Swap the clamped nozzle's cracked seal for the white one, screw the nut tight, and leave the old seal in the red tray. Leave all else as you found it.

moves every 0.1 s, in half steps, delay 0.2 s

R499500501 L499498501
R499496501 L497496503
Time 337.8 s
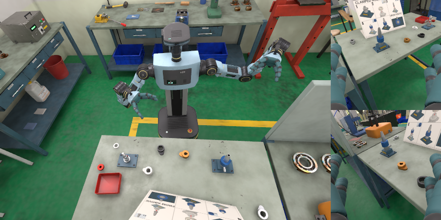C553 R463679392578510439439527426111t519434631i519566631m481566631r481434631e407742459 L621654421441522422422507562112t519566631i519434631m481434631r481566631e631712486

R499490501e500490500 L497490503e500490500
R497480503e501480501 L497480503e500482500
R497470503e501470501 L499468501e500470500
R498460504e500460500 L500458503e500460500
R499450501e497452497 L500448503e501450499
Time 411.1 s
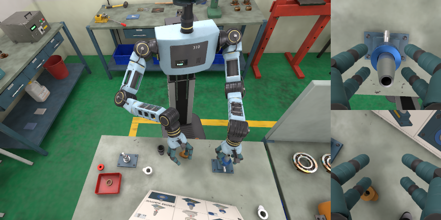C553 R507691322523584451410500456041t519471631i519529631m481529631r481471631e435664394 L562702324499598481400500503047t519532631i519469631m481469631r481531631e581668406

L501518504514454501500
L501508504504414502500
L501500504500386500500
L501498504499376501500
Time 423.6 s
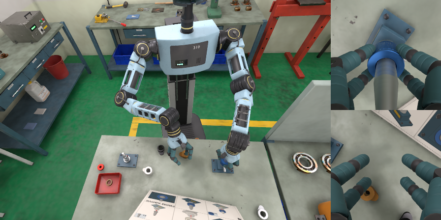C553 R507691322524584451410500456041t519471631i519529631m481529631r481471631e435664394 L562710325500600501544500410025t520520630i519479630m481479631r481522630e585652398

L501498504500550500500t500501500i500499500m500499500r500501500
L500498503500520500500t500503500i500497500m500497500r500503500
L500498503t500504500i500496500m500495500r500504500
Lt499507500i500494500m500494500r500505500
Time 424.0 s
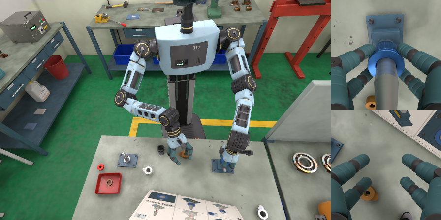C553 R507691322524584451410500456041t519471631i519529631m481529631r481471631e435664394 L562709325500600500485500401029t520522630i519477631m481477631r481524631e586651398

Lt499507501i500494500m500494500r500505500
L501498504t499504501i500496500m500497500r500503500
Lm500499500r500501500
L501498504500494500500
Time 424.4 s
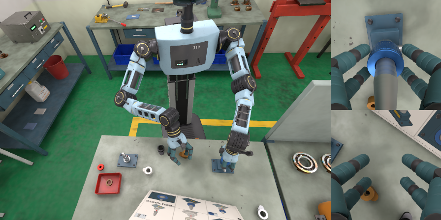C553 R507691322523584451410500456041t519471631i519529631m481529631r481471631e435664394 L562709325501600500484500401042t519529631i519471631m481470631r481529631e586651398

L501498504499456501500
L500498503499414501500
L501500504500384500500
L501500504500376500500
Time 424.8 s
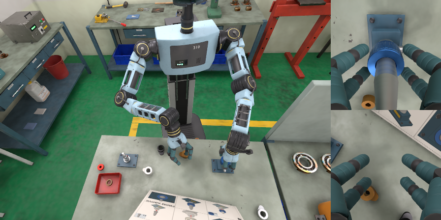C553 R507691322524584451410500456041t519471631i519529631m481529631r481471631e435664394 L562709325500600500500500400043t519530631i519470631m481470631r481530631e586651398

L501498504500374500500
L501498504500374500500
L501498504500374500500
L500498503500374500500e492494500
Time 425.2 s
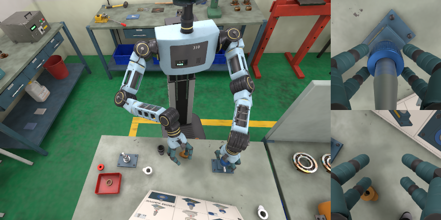C553 R507691322524584451410500456041t519471631i519529631m481529631r481471631e435664394 L562709325500600500570500429043t519530631i519470631m481470631r481530631e585653398

L500498503499374501500
L501498504499374501500
L501500504499374501500
L501498504500374500500
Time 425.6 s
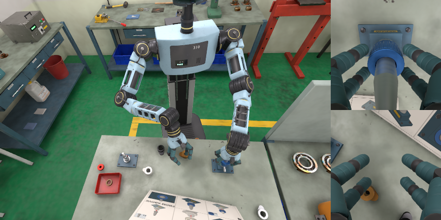C553 R507691322524584451410500456041t519471631i519529631m481529631r481471631e435664394 L562709325500600500600500501043t519530631i519470631m481470631r481530631e584653398

L501498504500374500500
L501498504500374500500
L500500503499374501500
L500498503499374501500
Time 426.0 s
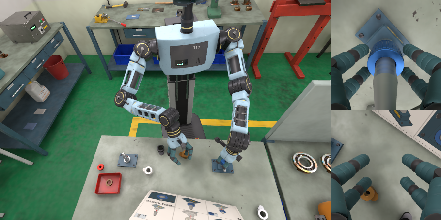C553 R507691322523584451410500456041t519471631i519529631m481529631r481471631e435664394 L562709325500600501576500565043t519530631i519470631m481470631r481530631e583654399

L503498503499374501500
L501498504500376500500
L501500504500376500500
L501498504500374500500
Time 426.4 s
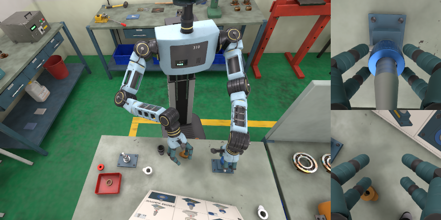C553 R507691322524584451410500456041t519471631i519529631m481529631r481471631e435664394 L562709325499600500505500600043t519530631i519470631m481470631r481530631e581656399

L501498504497374500500
L500498503497374500500
L501500504500374500500
L501498504500374500500
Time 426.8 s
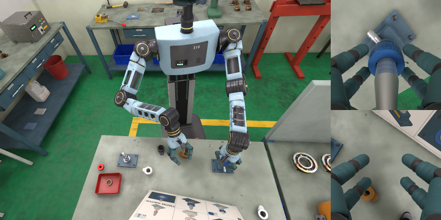C553 R507691322524584451410500456041t519471631i519529631m481529631r481471631e435664394 L562709325500600500425500567043t519529631i519470631m481470631r481530631e579657400

L500498503500374500500e490496501
L501498504499374499500
L503498503500374500500
L501498504499374501500
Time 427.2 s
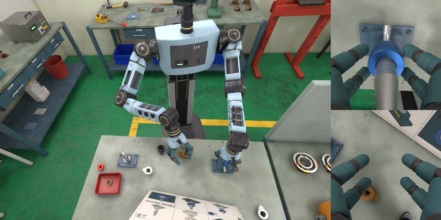C553 R507691322524584451410500456041t519471631i519529631m481529631r481471631e435664394 L562709325500600500400500492043t519529631i519470631m481470631r481530631e577658400

L500498503499374501500
L501500504500380500500t500495500i500505500m500505500r500495500
L500498503500414500500
L501498504499452499500t500495500
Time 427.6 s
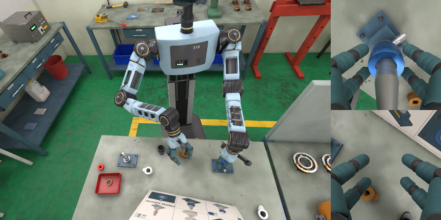C553 R507691322523584451410500456041t519471631i519529631m481529631r481471631e435664394 L562709325500600500436500423043t519529631i519470631m481470631r481530631e574659401

L501498504499480499500t500495500i500504500m500505500r500495500
Lt500495500i500504500m500499500r500495500
Lt500499500i500504500m500499500r500501500
L500498503500508500500t500494498i500508498m500509498r500492498
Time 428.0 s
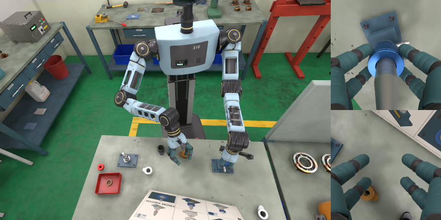C553 R507691322524584451410500456041t519471631i519529631m481529631r481471631e435664394 L562709325501600499463500407032t519523631i519475631m481474631r481525631e573659401

L501498504500546500500t500482493i500527489m500529489r500472489
L501498504500588500500t500476489i500535483m500537483r500463482
L501498504500614500500
L501498504500624500500t499476489i500536480m500538480r500461479
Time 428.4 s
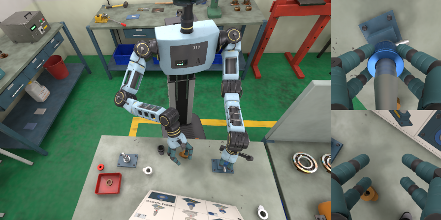C553 R507691322524584451410500456041t519471631i519529631m481529631r481471631e435664394 L562709325500600500448500414026t519520630i519478630m481477631r481523631e573659401

L501498504500626500500t498474487i500540476m500541476r500458475
L501498504500626500500t498471485i500543472m500544472r500455471e519488494
L501498504500626500500
L501498504500626500500
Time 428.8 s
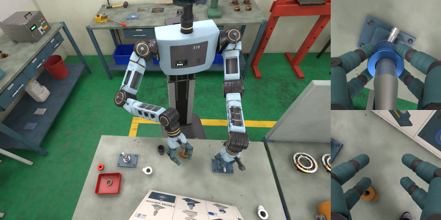C553 R507691322524584451410500456041t519471631i519529631m481529631r481471631e435664394 L562710325500600500403500475024t520519630i519479630m481477631r481522631e575659401

L503498506500626500500
L504498504500626500500
L504498504500626500500
L504498504500626500500
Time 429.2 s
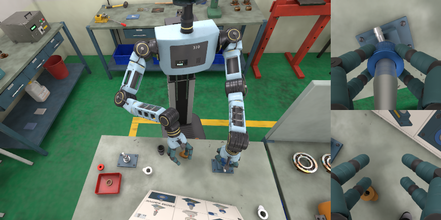C553 R507691322524584451410500456041t519471631i519529631m481529631r481471631e435664394 L562710325500600500410500544024t520519630i519479630m481477631r481522631e578657400

L503498503500626500500
L503498503500626500500
L503498503500626500500
L503498503500626500500
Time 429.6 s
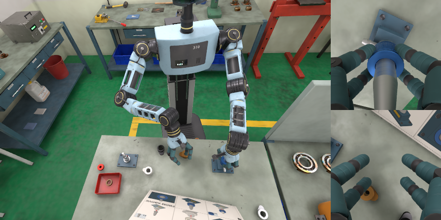C553 R507691322524584451410500456041t519471631i519529631m481529631r481471631e435664394 L562710325500600500479500598024t520519630i519479630m481477631r481522631e580656400

L503498503500626500500
L503498503500626500500
L503498503500626500500
L503498503500626500500
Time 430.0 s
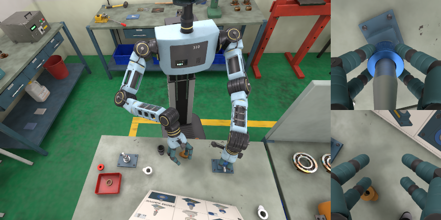C553 R507691322524584451410500456041t519471631i519529631m481529631r481471631e435664394 L562710325500600500555500583024t520519630i519479630m481477631r481522631e582655399

L501498501501626499500
L501498501501626499500
L501498501499626499500
L501498501500626500500
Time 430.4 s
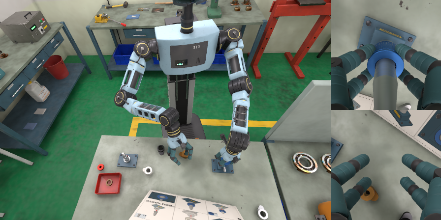C553 R507691322524584451410500456041t519471631i519529631m481529631r481471631e435664394 L562710325500600501598500518024t520519630i519479630m481477630r481522631e583654399

L501498501500626500500
L500498503500626500500
L500498503499626499500
L500498503499626499500
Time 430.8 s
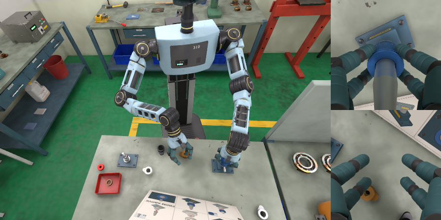C553 R507691322524584451410500456041t519471631i519529631m481529631r481471631e435664394 L562710325500600501587500451024t520519630i519479630m481477631r481522631e584653398

L500498503499626499500
L500498503500620500500t499478490i501535481m501536481r501464480
L500498503500588500500t500492498i500513496m500513496r500486496e502488496
L500498503499550499500t500501500i500499500m500499500r500501500
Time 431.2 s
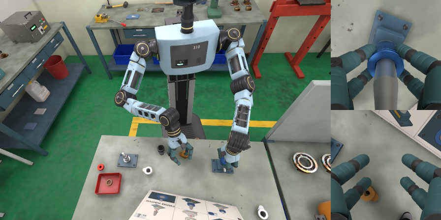C553 R507691322523584451410500456041t519471631i519529631m481529631r481471631e435664394 L562710325500600500516500401024t520519630i519479630m481477631r481522631e585652398

L501498504499520499500t500503500i500497500m500497500r500503500
Lt499505500i500496500m500496500r500504500
Lt499508500i500494500m500494500r500506500
Lt499509501i500494500m500494500r500506500
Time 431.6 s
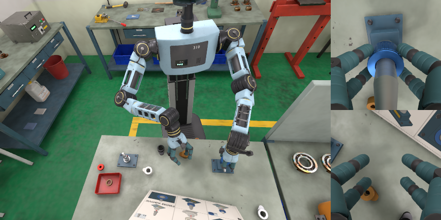C553 R507691322523584451410500456041t519471631i519529631m481529631r481471631e435664394 L562710325501600500484500401030t520522630i519476631m481474631r481525631e586651398

Lt499505501i500496500m500498500r500503500
L500498503500492500500
L500498503500456500500r500499500
L500498503499414501500t500499500
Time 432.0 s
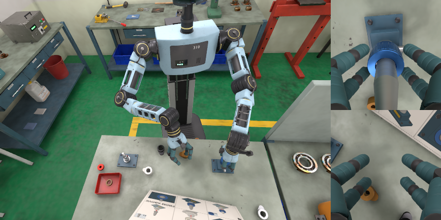C553 R507691322524584451410500456041t519471631i519529631m481529631r481471631e435664394 L562710325501600500484500401044t519530631i519471631m481470631r481530631e587651398

L500498506499386501500
L501500504500376500500
L501500504500374500500
L500498503500374500500
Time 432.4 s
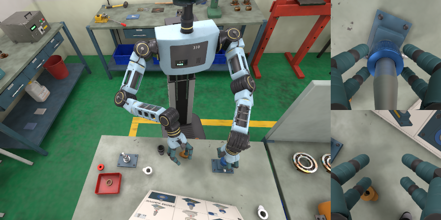C553 R507691322524584451410500456041t519471631i519529631m481529631r481471631e435664394 L562710325500600500537500407043t519530631i519470631m481470631r481530631e586652398

L500498503499374501500
L501498504499374501500
L501498504499374501500
L501498504500374500500
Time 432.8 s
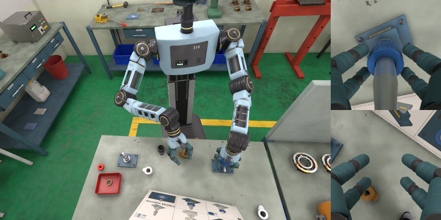C553 R507691322524584451410500456041t519471631i519529631m481529631r481471631e435664394 L562710324500600500588500453043t519529631i519470631m481470631r481529631e584653398

L501498504500374500500e493496498
L501500504500374500500
L501498504499374501500
L501498504499374501500
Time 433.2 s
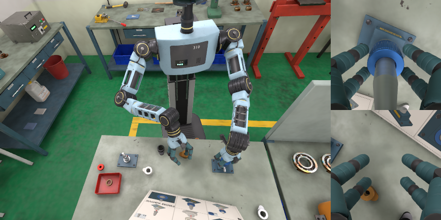C553 R507691322524584451410500456041t519471631i519529631m481529631r481471631e435664394 L562710325500600501592499540043t519529631i519470631m481470631r481529631e583654398

L501498504499376501500
L501500504499376501500
L500498503499374501500
L500498503500374500500
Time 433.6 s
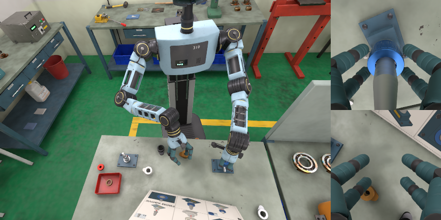C553 R507691322524584451410500456041t519471631i519529631m481529631r481471631e435664394 L562710325500600500536500593043t519529631i519470631m481470631r481529631e582655399

L501498504500374500500
L501500504499374501500
L501498504499374501500
L501498504499374501500
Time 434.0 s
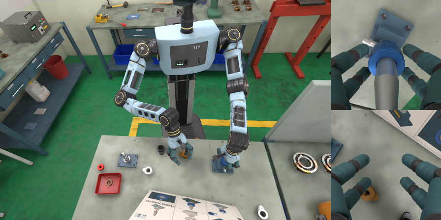C553 R507691322524584451410500456041t519471631i519529631m481529631r481471631e435664394 L562710325500600500457499590043t519529631i519470631m481470631r481529631e580656399

L501498504500376500500
L500500503500376500500
L500498503500374500500
L500498503499374499500e492496500
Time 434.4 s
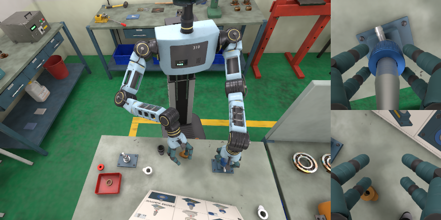C553 R507691322523584451410500456041t519471631i519529631m481529631r481471631e435664394 L562710325499600500405499533043t519529631i519470631m481470631r481529631e578658400

L501498504499374499500
L501498504500374500500
L501498504499374501500
L501500504500382500500t500495500i500504500m500505500r500495500
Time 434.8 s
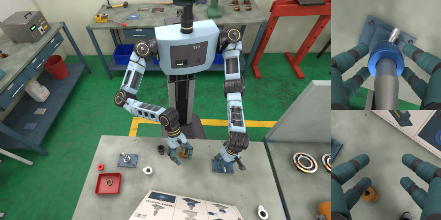C553 R507691322524584451410500456041t519471631i519529631m481529631r481471631e435664394 L562710325500600500411500455043t519529631i519470631m481470631r481529631e576658400

L501500504500414500500
L500498503500450500500t500495500i500504500r500495500
L501498504t500495500i500504500m500504500r500495500
L501498504t500495500i500504500m500499500r500498500
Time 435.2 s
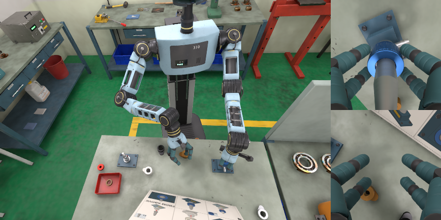C553 R507691322524584451410500456041t519471631i519529631m481529631r481471631e435664394 L562710325500600500457500410036t519525631i519473631m481474631r481526631e574658401

Lt499500500i500504500r500501500
L501498504500508500500t500494498i500508498m500510498r500490497
L501498504500544500500t500482493i500526490m500528490r500472489
L501498504500586500500t500476489i500534484m500536483r500463482
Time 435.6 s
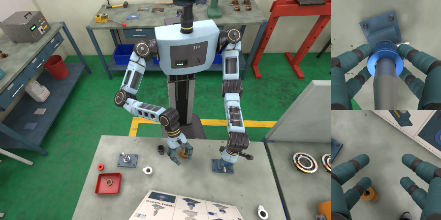C553 R507691322524584451410500456041t519471631i519529631m481529631r481471631e435664394 L562710325500600500462500408032t518523631i519476631m481473631r481525631e573659401

L501498504499614499500
L501498504499624499500t499476489i500536481m500538480r500462479
L501498504500626500500t499474487i500540476m500541476r500458474
L501498504500628500500t499471485i500543472m500544472r500455470
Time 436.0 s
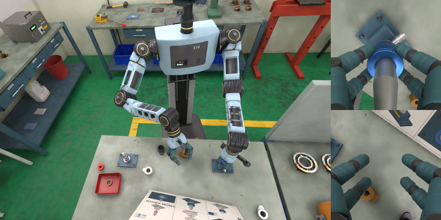C553 R507691322524584451410500456041t519471631i519529631m481529631r481471631e435664394 L562710325500600500420500440025t519520630i519478630m481477630r481522631e574659401

L503498506500628500500
L503498506500626500500
L504498504500626500500
L504498504500626500500
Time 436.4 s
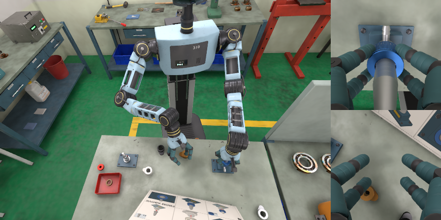C553 R507691322524584451410500456041t519471631i519529631m481529631r481471631e435664394 L562710325500600500401500516024t520519629i519479630m481477630r481522630e577658400

L503498503500626500500
L503498503500626500500
L503498503500626500500e516486494
L503498503500626500500
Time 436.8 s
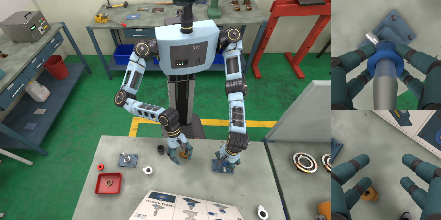C553 R507691322524584451410500456041t519471631i519529631m481529631r481471631e435664394 L562710325500600500443500582024t520519629i519479630m481477630r481522630e579657400

L504498502500626500500
L504498502501628501500
L503498503500628500500
L503498503500626500500
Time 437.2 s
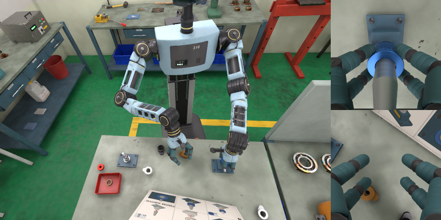C553 R507691322524584451410500456041t519471631i519529631m481529631r481471631e435664394 L562710325500600500519500598024t520519629i519479630m481478630r481522630e581656399

L503498503500626500500
L501498501501626499500
L501498501501626499500
L501498501500626500500
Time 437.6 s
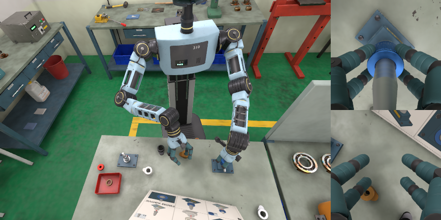C553 R507691322524584451410500456041t519471631i519529631m481529631r481471631e435664394 L562710325500600500584500554024t520519629i519479630m481477630r481522630e583655399

L501498501500626500500
L501498501500628500500
L500498503499628499500
L500498503499628499500t498473486i501543472m501544472r501455470
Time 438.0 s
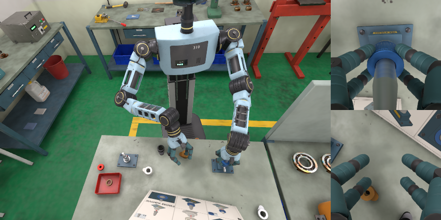C553 R507691322524584451410500456041t519471631i519529631m481529631r481471631e435664394 L562710325500600501597500477024t520519629i519479630m481478630r481522630e584654398

L500498503499628499500
L500498503501620499500
L500498503501586499500
L500498503t496475487i501542472m501543472r501455470
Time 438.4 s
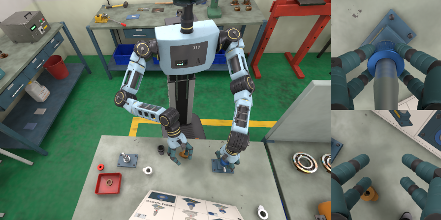C553 R507691322524584451410500456041t519471631i519529631m481529631r481471631e435664394 L562710325500600500553500415023t521518629i519479630m481479630r481522630e585653398

hold
L499498501499508499500t495478488i501541472m501543471r501454470
Li501541473m501543472r501454470
Li502541473m502544472r502454470
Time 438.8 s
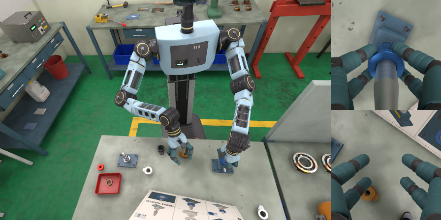C553 R507691322523584451410500456041t519471631i519529631m481529631r481471631e435664394 L562710325500600501530501405018t522515629i519481630m481478630r481523631e585652398

Lt497482491i501533481m501535481r501463480
Lt499494498i501512496m501513496r501486496
Lt500501500i500499500m500499500r500501500
Lt499503500i500497500m500497500r500503500
Lt499505500i500496500m500496500r500504500
Lt499514501i500491500m500492500r500509500
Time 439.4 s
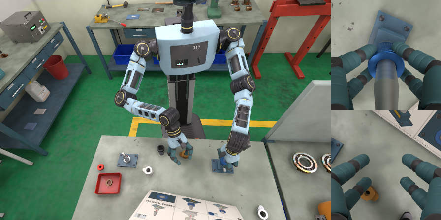C553 R507691322523584451410500456041t519471631i519529631m481529631r481471631e435664394 L562710325500600500529500404020t523515629i519479630m481476630r481525631e585652398

Lt497516502i500490501m500491500r500507500
Li500490500m500494500r500503500
Lt497504501i500497501m500500501
Lt499499500i500501500m500502500
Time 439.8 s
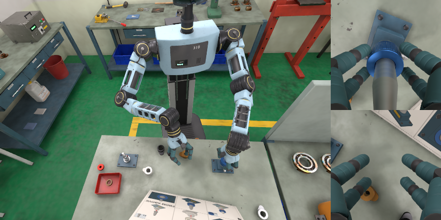C553 R507691322523584451410500456041t519471631i519529631m481529631r481471631e435664394 L562710324501600500527500404041t521528630i519471630m481469631r481532631e585652398

Lr500499500
L501498504t500499500
L501496504t500507500i500494500m500494500r500506500
L501486504500496500500t500519500i500481500m500482500r500518500
L501470504500492500500t500520500i500479500m500479500r500521500
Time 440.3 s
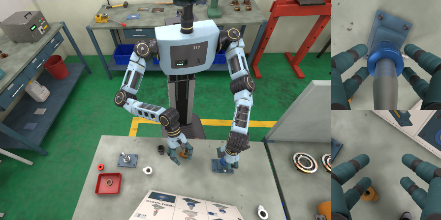C553 R507691322523584451410500456041t519471631i519529631m481529631r481471631e435664394 L562710325501600500527500404047t519531631i519469631m481468631r481532631e585652398

L501442504499484501500i500484500m500484500
L501414504499476501500
L500394506499468501500
L501388510499466501500e516462491
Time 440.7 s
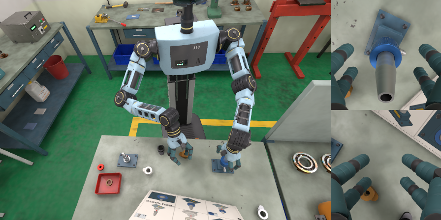C553 R507691322524584451410500456041t519471631i519529631m481529631r481471631e435664394 L562705325501600500531500405085t519551631i519450631m481450631r481550631e587651398

L503406527490468504500
L506432546478470506500
L510458564470474508500
L511474571466478510500
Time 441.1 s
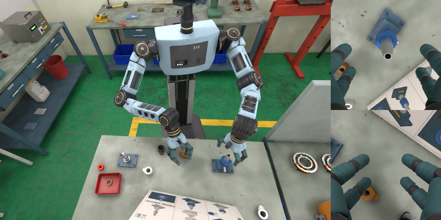C553 R507691322524584451410500456041t519471631i519529631m481529631r481471631e435664394 L562687326500600497550497413089t519552631i519447631m481447631r481553631e592647397

L510482577466482510500
L508486574466482510500
L506488563473486509500
L503492548480488508500
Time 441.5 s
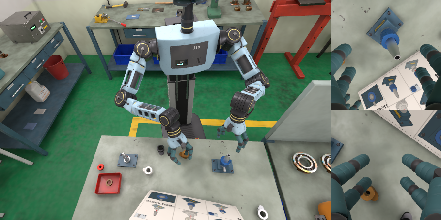C553 R507691322524584451410500456041t519471631i519529631m481529631r481471631e435664394 L564680339497596472564480425089t519552631i519447631m481447631r481553631e607658407

L501496528490494504500
hold
L500500503500500500500
hold
